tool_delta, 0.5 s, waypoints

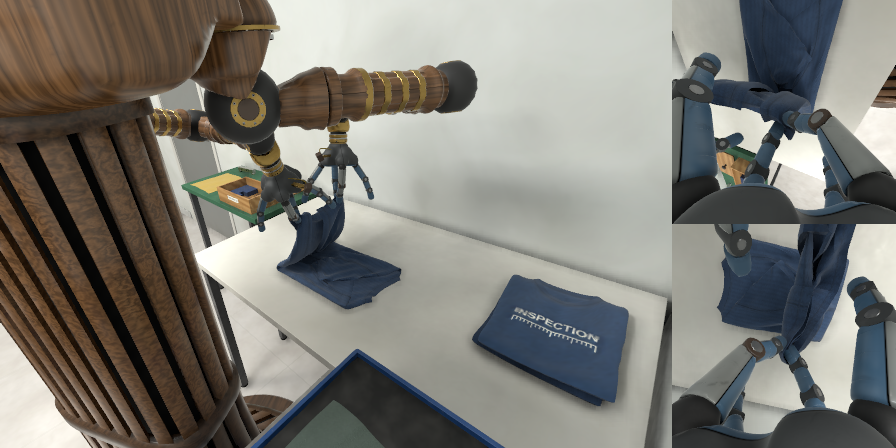R -28 448 1046, -7 98 -20, -24 18 95, 0, tips 0 -8 180, 116 0 177, 0 11 180, -116 0 177. L -159 448 923, 19 94 29, 15 26 -95, 0, tips 0 11 178, 116 0 177, 0 -9 180, -115 0 177. Base. Camera 694, -4 47 88, 100 8 0

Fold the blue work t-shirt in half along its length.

R462454542498500497500t500527482i500500500m500463472r500500500 L530558531503500501499t500477485i500500500m500536472r500500500 B500500500
